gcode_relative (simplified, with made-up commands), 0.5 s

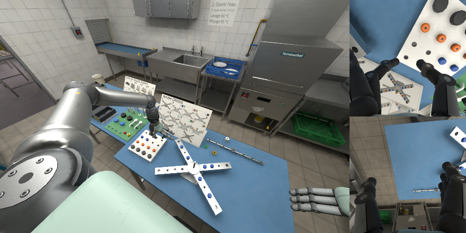R 397 -322 336, 0 0 -100, 0 100 0, 126, tips 0 -75 145, 23 74 147, 0 74 147, -23 74 147. L 505 395 107, 3 -7 -100, -44 90 -8, 34, tips 0 27 145, 23 -101 130, 0 -25 147, -23 -103 129. Base. Head 30 43. Camera 127 42 788, 63 37 -69, 50 -86 0

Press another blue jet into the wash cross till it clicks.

T1 G91 G1 X0.0 Y0.3 Z0.1
T2 G91 G1 X-19.0 Y99.8 Z-20.7 A0.0 B0.0 C0.0 S34.2
